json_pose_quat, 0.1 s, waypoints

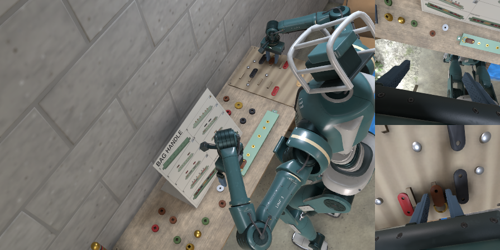R 462 -420 21, 1 1 -100, 100 1 1, 34. L 250 344 293, 0 0 -100, 0 -100 0, 110. Base. Camera -143 828 1493, 44 -39 -81, -83 -53 -19
{"right": {"position": [0.462, -0.420, 0.021], "rotation": [0.002, -0.704, -0.710, -0.008], "gripper": 0.034}, "left": {"position": [0.250, 0.344, 0.293], "rotation": [0.000, 1.000, 0.001, 0.000], "gripper": 0.110}, "base": [0.000, 0.000, 0.000]}

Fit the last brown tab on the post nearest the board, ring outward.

{"right": {"rotation": [0.004, -0.704, -0.710, -0.003], "gripper": 0.000}}
